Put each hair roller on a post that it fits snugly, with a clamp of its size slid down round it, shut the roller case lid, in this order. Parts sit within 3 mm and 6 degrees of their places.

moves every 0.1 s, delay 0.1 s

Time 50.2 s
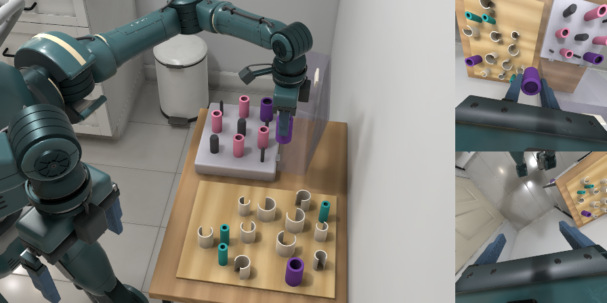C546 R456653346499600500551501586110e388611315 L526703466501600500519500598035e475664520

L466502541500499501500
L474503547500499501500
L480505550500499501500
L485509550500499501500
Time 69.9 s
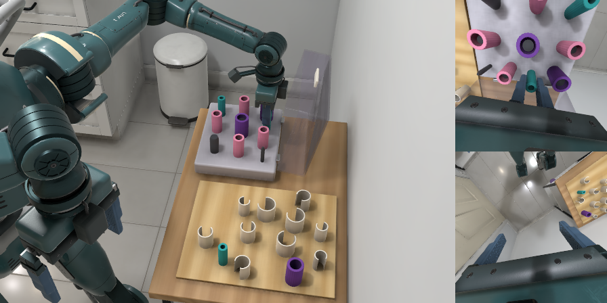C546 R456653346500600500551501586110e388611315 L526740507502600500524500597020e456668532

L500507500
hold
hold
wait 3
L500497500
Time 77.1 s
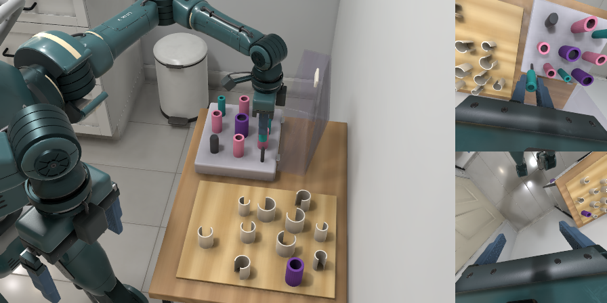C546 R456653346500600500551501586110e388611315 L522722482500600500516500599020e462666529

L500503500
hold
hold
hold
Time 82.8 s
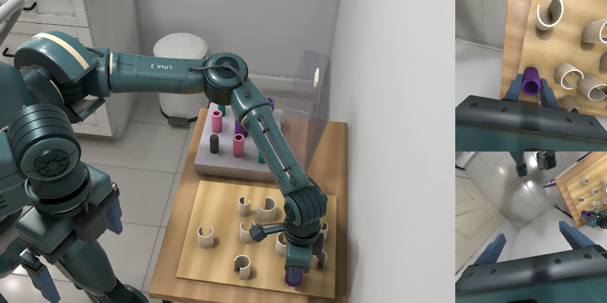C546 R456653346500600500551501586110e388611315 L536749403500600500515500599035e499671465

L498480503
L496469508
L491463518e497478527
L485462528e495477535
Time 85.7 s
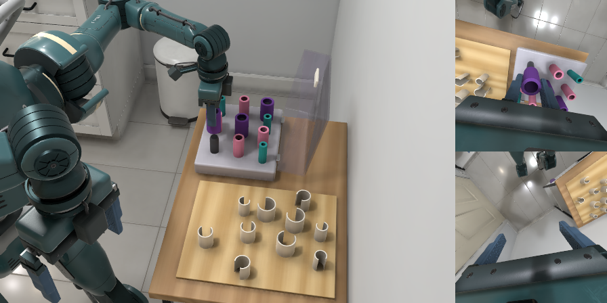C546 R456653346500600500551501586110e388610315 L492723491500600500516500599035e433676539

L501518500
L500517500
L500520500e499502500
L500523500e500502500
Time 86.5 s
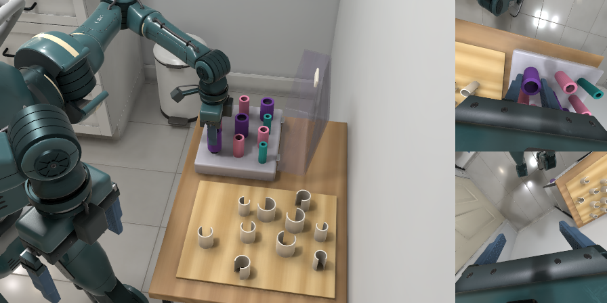C546 R456653346500600500551501586110e388611315 L492741491500600500516500599043e434676539

L500503500
hold
hold
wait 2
L500497500
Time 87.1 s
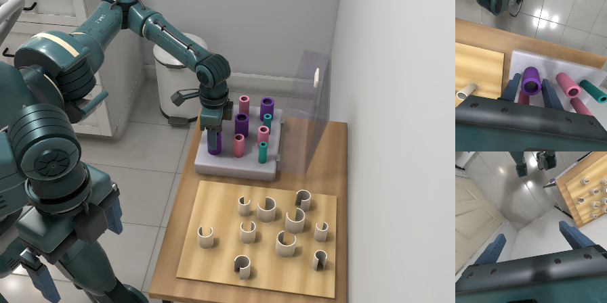C546 R456653346499600500551501586110e388611315 L492742491500600500515500599044e435675539

L500493500500502500500
L500485500500509500500
L500478499500517500500
L502476494499528500500e504500499
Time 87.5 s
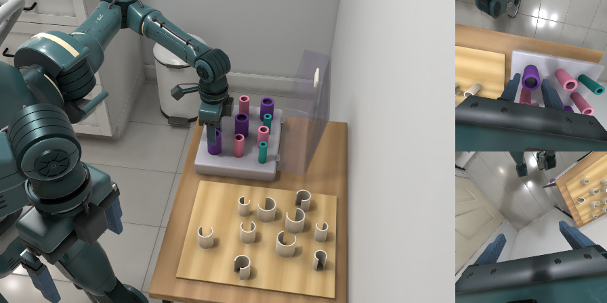C546 R456653346499600500551501586110e388611315 L492735491500600500529500596044e434675539

L505479487499537500500e513500497
L510488479500541500500e525495495
L513496473500542500495e532492493
L513502471500542501500
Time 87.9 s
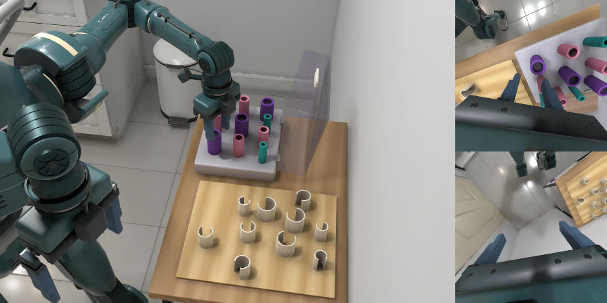C546 R456653346500600500551501586110e388611315 L496729482500600499578500563043e443673537

L513504469500543500500
L513506469500543500500
L513506470500543500500
L513506470500542500500
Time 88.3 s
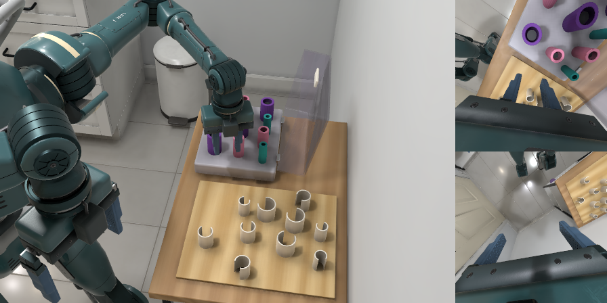C546 R456653346500600500551501586110e388611315 L501732469499600500600501502039e459668531

L513507470499542500500
L513509470499543500500
L512511471500542500500
Re501500500 L510514474500539500500e526493478
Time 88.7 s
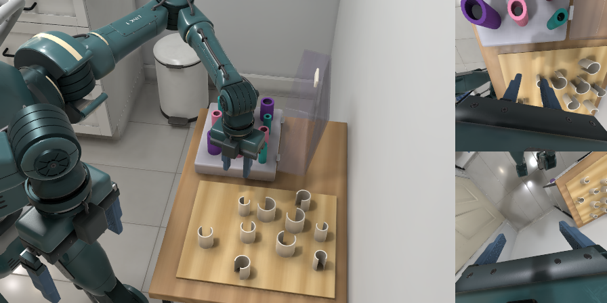C546 R456653346500600500551501586110e388611315 L507736456499600501581501442039e473666521

L509517478499534500500
L507517484499524499500
L503517489500514499500
L502511494500506500500
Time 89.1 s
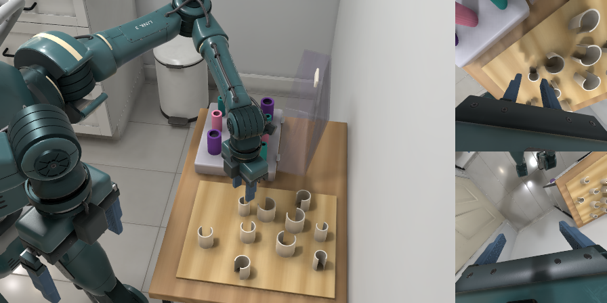C546 R456653346500600500551501586110e388611315 L510743448500600500554500416039e480665514

L501506497
hold
hold
hold
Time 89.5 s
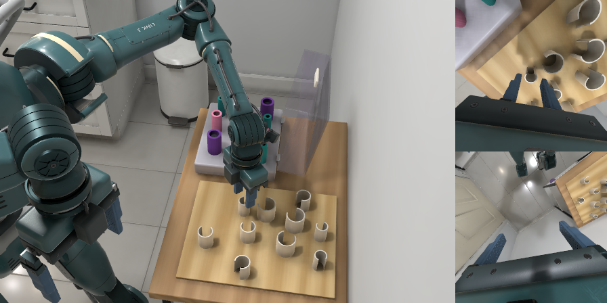C546 R456653346500600500551501586110e388611315 L510745448500600500552500415039e481665513

L500508501
L499516501
L499520500
L499519500500500500480
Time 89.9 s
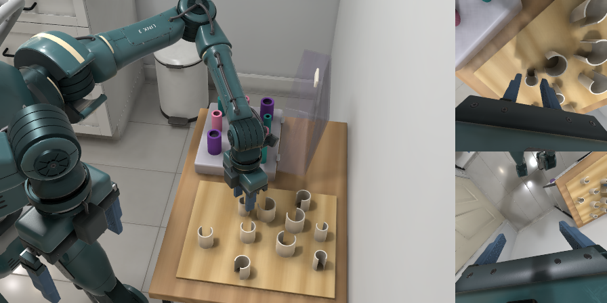C546 R456653346500600500551501586110e388611315 L510752448500600500553501415039e482666511

L500512500
L500505500
hold
L500501500
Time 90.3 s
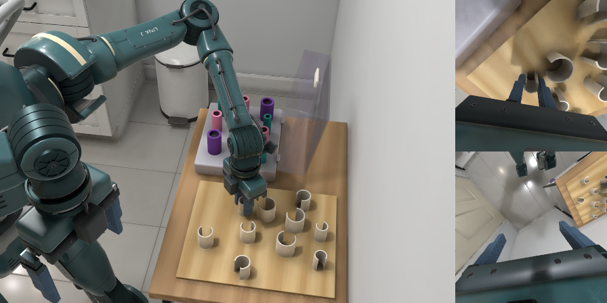C546 R456653346500600500551501586110e388611315 L510754448500600500553500415026e483667511

hold
hold
L500501500500500500490
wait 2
L500499500
L500494501
L500482502500496500500
L499470505500489500500
L497461512500478501500
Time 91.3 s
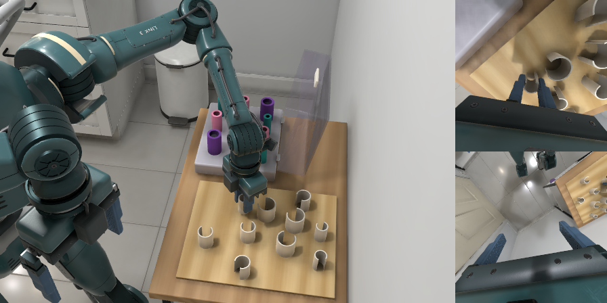C546 R456653346499600500551501586110e388611315 L510748448500600500557500418026e480666514

L496456520501469502500
L495459531501464503500
L494466540502462503500
L492475548502461502500
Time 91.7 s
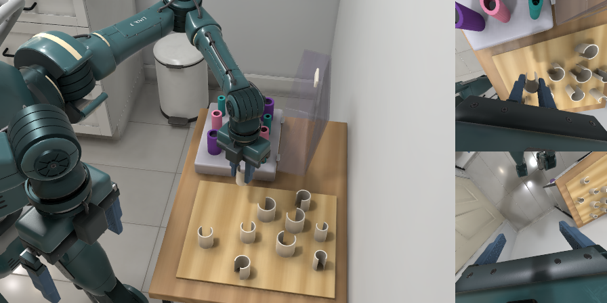C546 R456653346499600500551501586110e388611315 L508730459497600500588503453026e469666525

L491484552503461502500
L491490554503462502500e460516520
L491494555503462502500
L491495555503461502500
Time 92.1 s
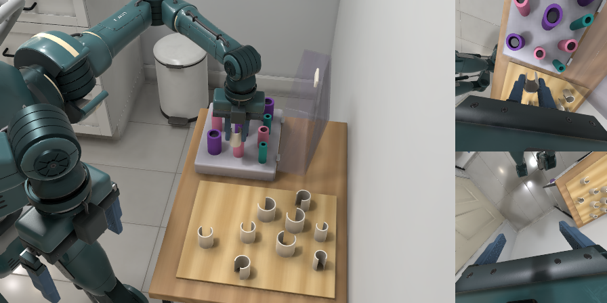C546 R456653346499600500551501586110e388611315 L504724482494600500599506509026e451672534

L491496556504461503500
L491496555505462503500
L491497554505463502500e474500506
L492500551505467501500e475491506
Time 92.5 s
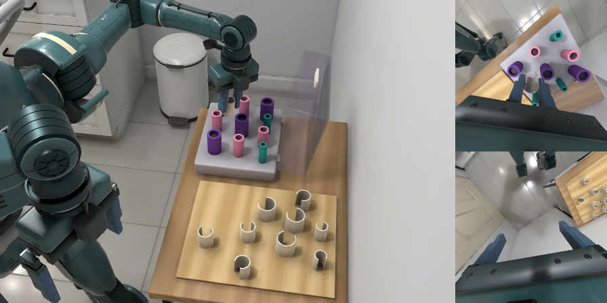C546 R456653346499600500551501586110e388611315 L500722506490599501577507563026e437674538

L493503546504474501500e481491504
L495506534503484501500
L497509521501493500500
L498508510
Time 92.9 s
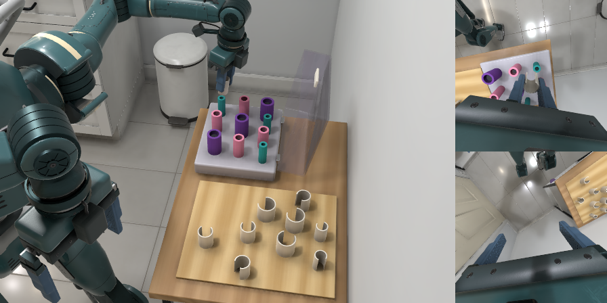C546 R456653346500600500551501586110e388611315 L498724523488599502552505586026e430672539

L499505503
hold
L501502500
hold
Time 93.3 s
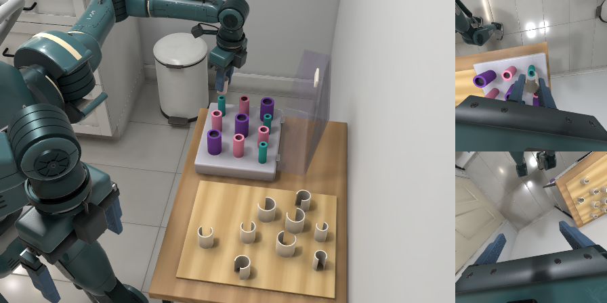C546 R456653346499600500551501586110e388611315 L497726525488599501551505586026e430672540

hold
hold
L500507500
L501513499
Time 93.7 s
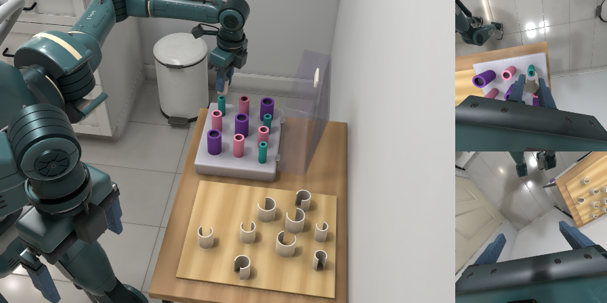C546 R456653346500600500551501586110e388611315 L498727525488599501551505586026e430672540

L501513500
L499511501
L498508500
L499505500
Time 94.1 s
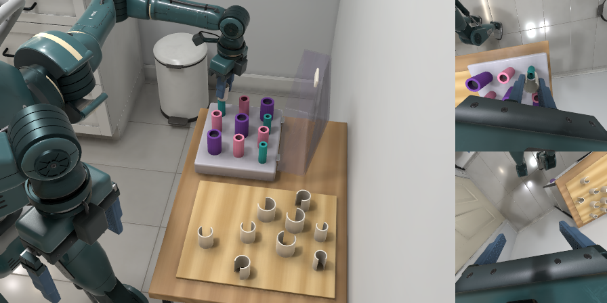C546 R456653346500600500551501586110e388611315 L497731525488599501551505586026e430672540

hold
L500505501
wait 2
L500502501
L501498501
L502495501
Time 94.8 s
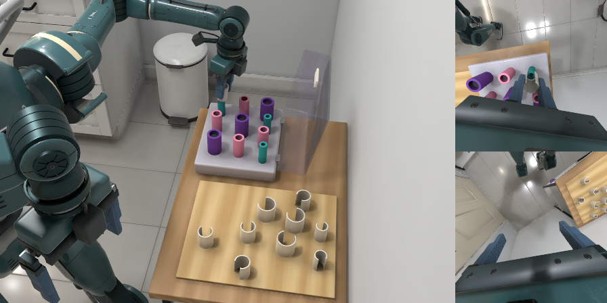C546 R456653346500600500551501586110e388611315 L497731525488599501551505586026e430672540

L501493500
L501494499
hold
hold
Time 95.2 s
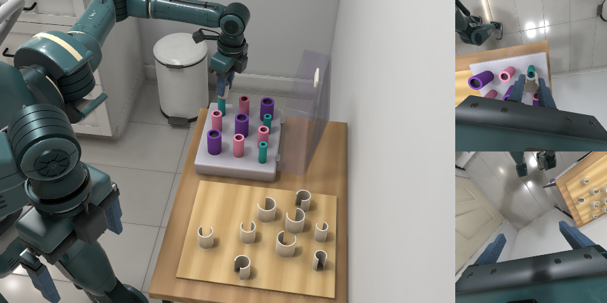C546 R456653346500600500551501586110e388611315 L498729525488599502551505586026e431671539

hold
L500499500
hold
hold
hold
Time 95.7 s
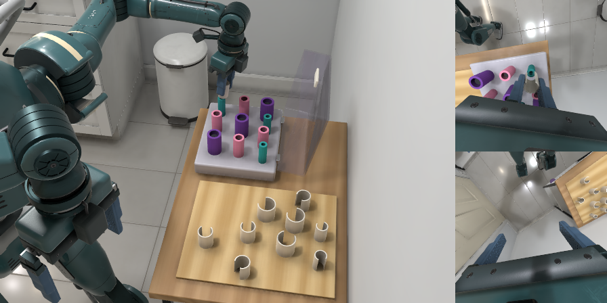C546 R456653346499600500551501586110e388611315 L498729525488599501551505586026e431671539

L499501500
L498503500
L498505500
L499507500
L499506500e498504500
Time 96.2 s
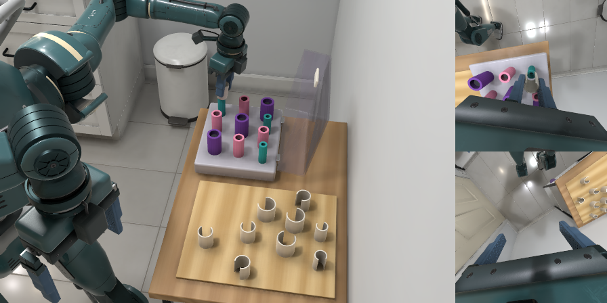C546 R456653346500600500551501586110e388611315 L497731525488599501551505586026e430671540

L499504500
L500502500
hold
L500501500
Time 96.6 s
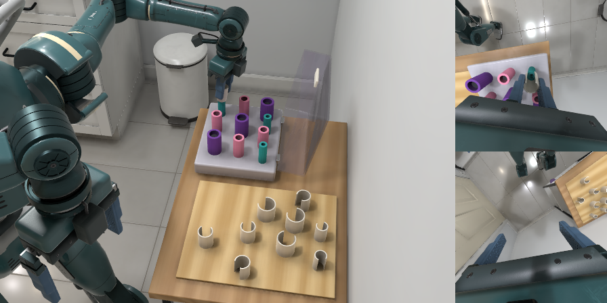C546 R456653346499600500551501586110e388611315 L497732525488599501551505586026e430672539

hold
hold
L499502501500500497500
L499504501500499493500
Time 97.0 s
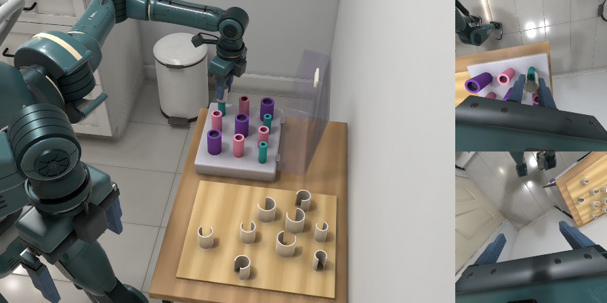C546 R456653346499600500551501586110e388611315 L497732525490599502551504586026e429673540

L499508500499498492500
L499513500499496493500
L500519500499495495500
L500522500499496498500
